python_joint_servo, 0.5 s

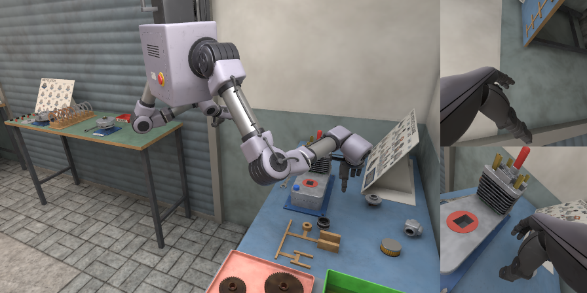R joints -3 40 100 62 -63 -37, 450 -403 107, 2 2 -100, 78 63 2, 73, tips 15 3 124, 25 91 125, 5 90 125, -11 40 66, -27 38 59. L joints -30 12 139 158 60 165, 344 282 170, 24 63 -74, -96 26 -8, 96, tips 15 12 123, 26 -105 124, 5 -106 125, -16 -106 122, -40 -102 103. Torso joints 542. Base. Camera -389 -987 707, 43 80 -42, 87 -50 -6
right.servo_j([-0.050, 0.693, 1.748, 1.083, -1.103, -0.644])
right.gripper.move(0.073)
right.move_thumb(0.015, 0.003, 0.124)
right.move_index(0.025, 0.091, 0.125)
right.move_middle(0.005, 0.090, 0.125)
right.move_ring(-0.011, 0.040, 0.066)
right.move_little(-0.027, 0.038, 0.059)
left.servo_j([-0.521, 0.212, 2.429, 2.763, 1.055, 2.878])
left.gripper.move(0.096)
left.move_thumb(0.015, 0.012, 0.123)
left.move_index(0.026, -0.105, 0.124)
left.move_middle(0.005, -0.106, 0.125)
left.move_ring(-0.016, -0.106, 0.122)
left.move_little(-0.040, -0.102, 0.103)
torso.move(0.542)
base.move(0.000, 0.000, 0.000)

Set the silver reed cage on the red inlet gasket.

right.servo_j([0.073, 0.574, 1.571, 0.811, -1.020, -0.381])
right.move_ring(-0.012, 0.040, 0.065)
left.servo_j([-0.520, 0.214, 2.429, 2.764, 1.056, 2.879])
